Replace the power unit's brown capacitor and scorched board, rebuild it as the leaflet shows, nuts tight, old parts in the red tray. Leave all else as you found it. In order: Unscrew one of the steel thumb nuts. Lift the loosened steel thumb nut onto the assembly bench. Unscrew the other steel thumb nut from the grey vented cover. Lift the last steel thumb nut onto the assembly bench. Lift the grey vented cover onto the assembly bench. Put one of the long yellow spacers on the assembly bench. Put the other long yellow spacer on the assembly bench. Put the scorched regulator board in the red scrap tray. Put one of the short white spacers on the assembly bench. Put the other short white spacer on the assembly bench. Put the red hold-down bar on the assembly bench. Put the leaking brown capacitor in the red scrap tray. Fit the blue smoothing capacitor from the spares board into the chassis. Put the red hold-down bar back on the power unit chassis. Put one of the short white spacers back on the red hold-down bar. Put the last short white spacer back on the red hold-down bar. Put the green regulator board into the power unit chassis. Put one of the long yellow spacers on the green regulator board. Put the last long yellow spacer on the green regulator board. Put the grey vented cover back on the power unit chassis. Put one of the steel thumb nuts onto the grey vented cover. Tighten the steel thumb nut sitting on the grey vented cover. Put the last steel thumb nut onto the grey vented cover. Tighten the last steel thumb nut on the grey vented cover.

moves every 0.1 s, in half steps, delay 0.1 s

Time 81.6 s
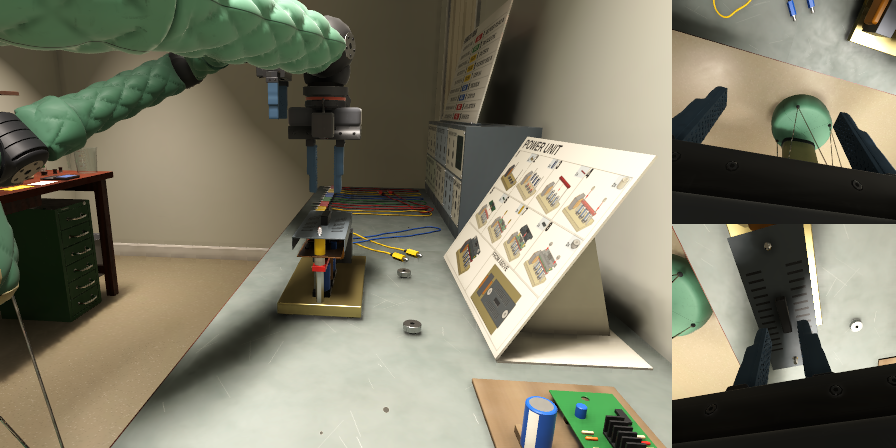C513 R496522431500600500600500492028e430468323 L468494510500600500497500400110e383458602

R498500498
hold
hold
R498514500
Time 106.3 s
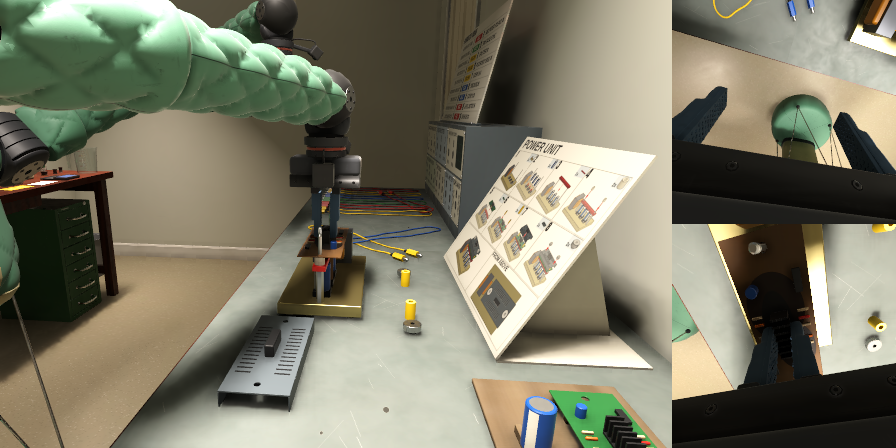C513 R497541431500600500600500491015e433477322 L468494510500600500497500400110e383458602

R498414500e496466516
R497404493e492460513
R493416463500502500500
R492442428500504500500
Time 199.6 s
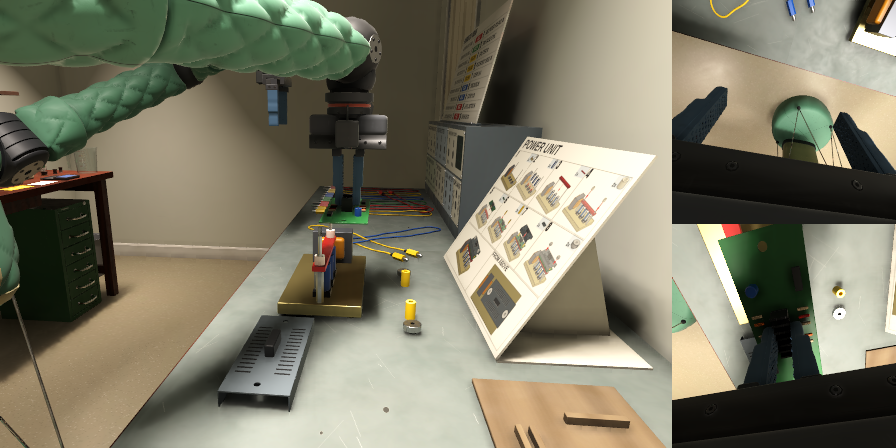C513 R504525421500600500600500491015e429472318 L468498509500600501497501400110e384458602

R458512552
R476508525
R491500507
hold
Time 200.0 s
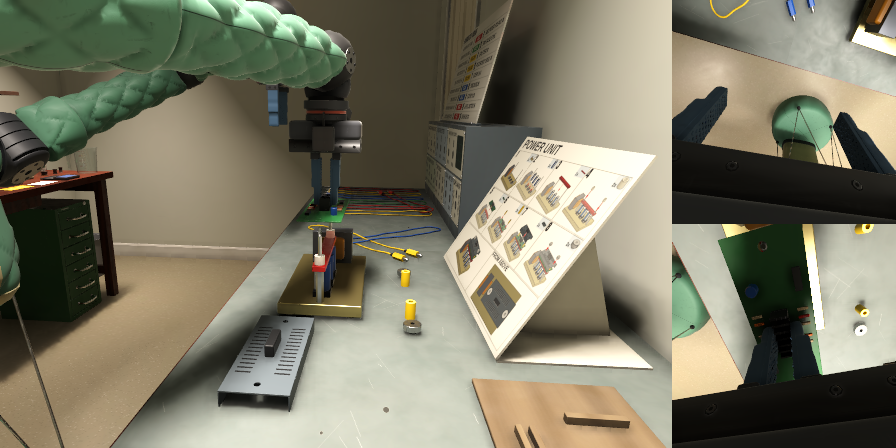C513 R497527431500600500600500491015e431471322 L468498509500600501497501400110e384458601

hold
hold
hold
hold
R498496500
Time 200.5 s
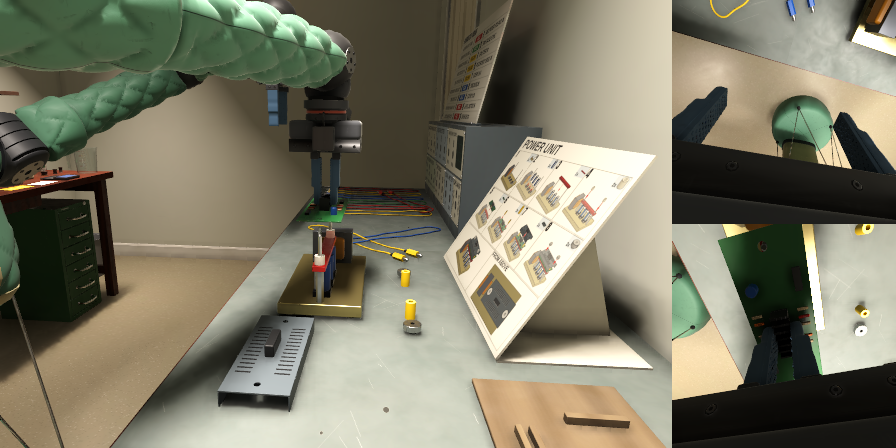C513 R497527431500600500600500491015e431471322 L468498509500600501497501400110e384458601

hold
R498496498
hold
R498496498
R498500500
R498508498
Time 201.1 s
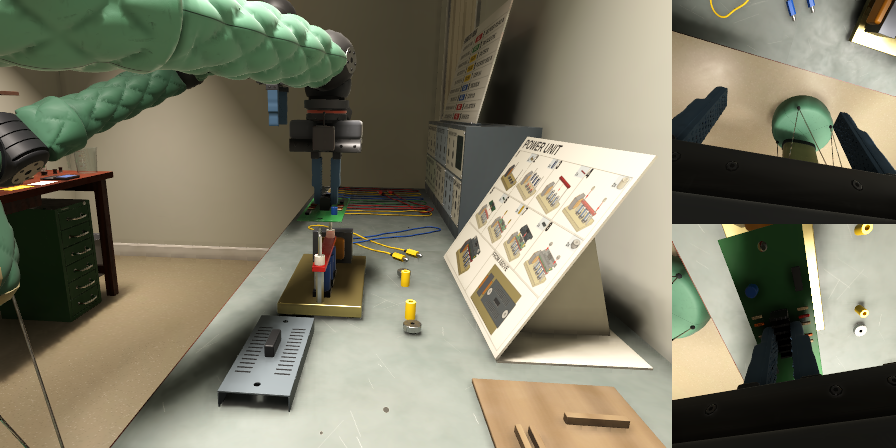C513 R497527431500600500600500491015e431471322 L468498509500600501497501400110e384458601

R498516498
R498522498
R496520497
R498516498e508510511
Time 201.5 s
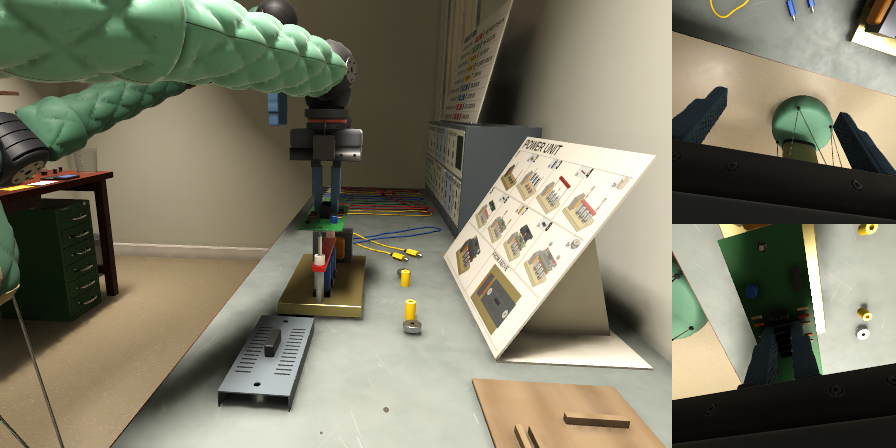C513 R497531431500600500600500491015e432474322 L468498509500600501497501400110e384458601

R498510498
R498508500
R496506497
R498502498
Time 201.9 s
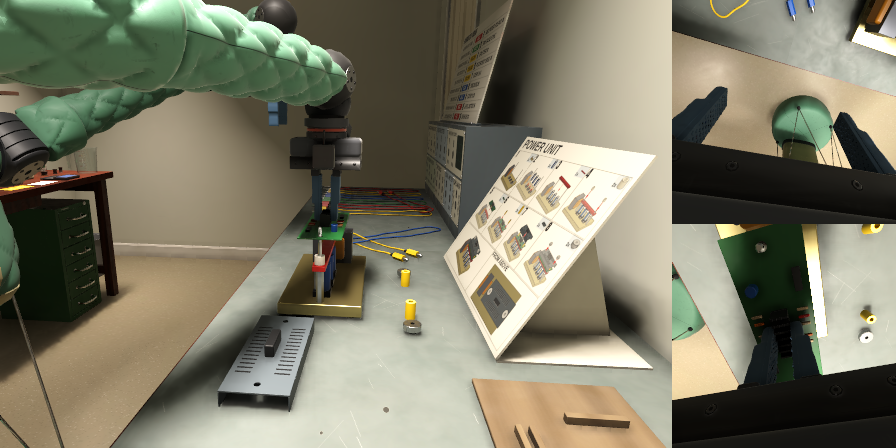C513 R497534431500600500600500491015e432474322 L468498509500600501497501400110e384458601

hold
hold
hold
R498514498
R498532498
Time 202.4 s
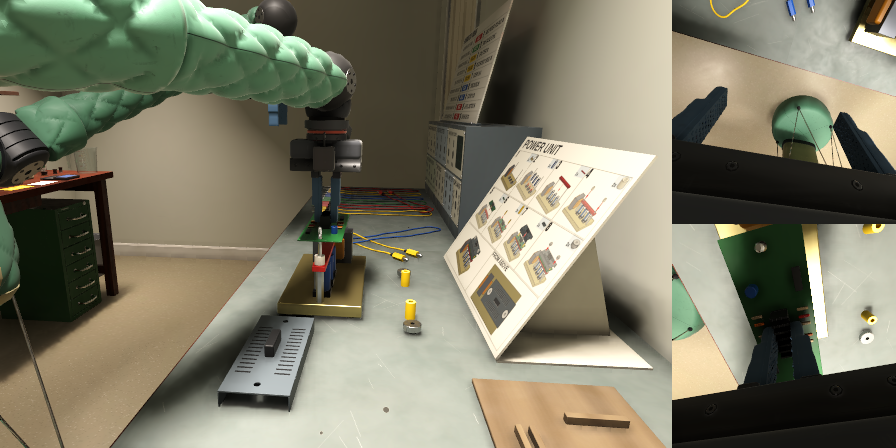C513 R497534431500600500600500491015e432474322 L468498509500600501497501400110e384458601

R498532498
R498518498
hold
hold
